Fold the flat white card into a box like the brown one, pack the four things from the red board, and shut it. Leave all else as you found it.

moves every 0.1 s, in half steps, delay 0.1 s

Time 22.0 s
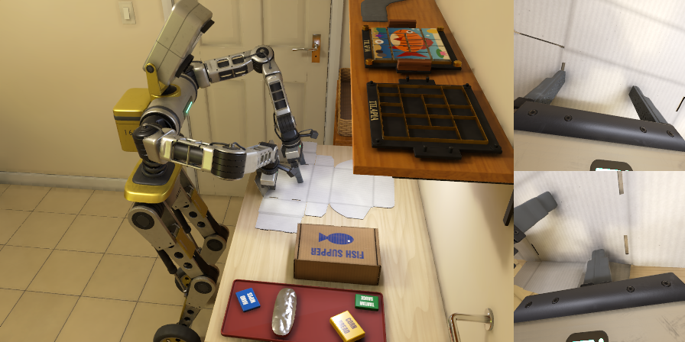C535 R504758599508593536481537409000e476676518 L533760623527596496486500401110e499671684

R498502498
R524502466
R542502436498500500500
R535502414492500503500
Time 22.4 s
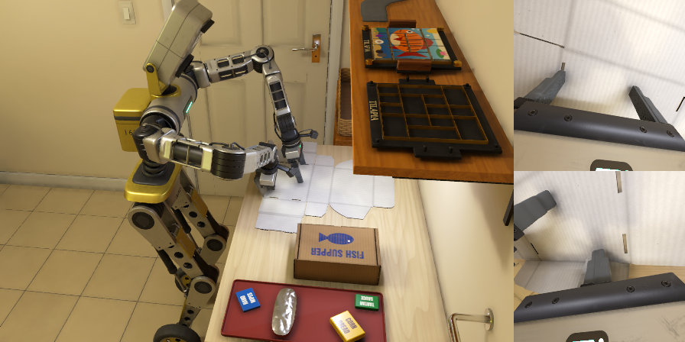C535 R506758596508593536481537409000e476676518 L533760623527596496486500401110e499671684

R524500408484500504500
R541498414478500505500
R568498420475500506500e510484515
R585498426473500506500
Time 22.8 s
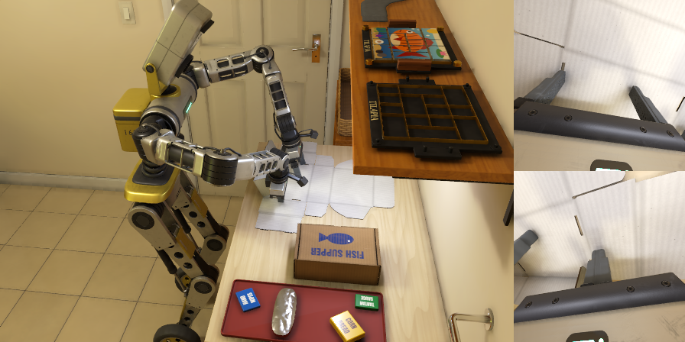C535 R514758577505597525480525405000e470675511 L533760623527596496486500401110e499671684

R587498427473500506500
R587498427473500506500
R582496432474500504500
R551498459482500502500
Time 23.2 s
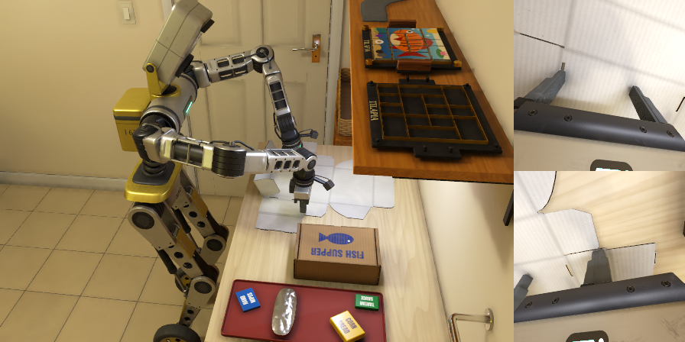C535 R530757563501600507480507402000e476675519 L533760623527596496486500401110e499671684

R520500485
hold
hold
hold
hold
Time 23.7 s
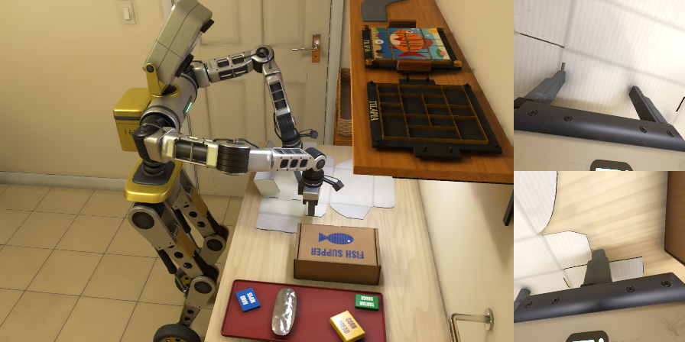C535 R536756558500600500480500402000e479675523 L533760623527596496486500401110e499671684

R502504500
hold
hold
R502502500
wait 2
R502516500
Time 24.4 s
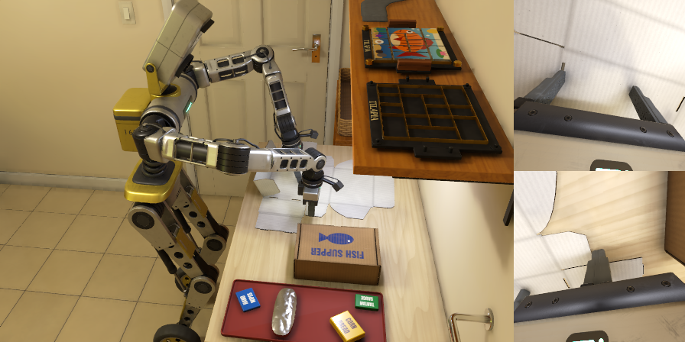C535 R536757557500600500480500402000e479675523 L533760623527596496486500401110e499671684

R502528502
R503528504
R503518508
R503512510
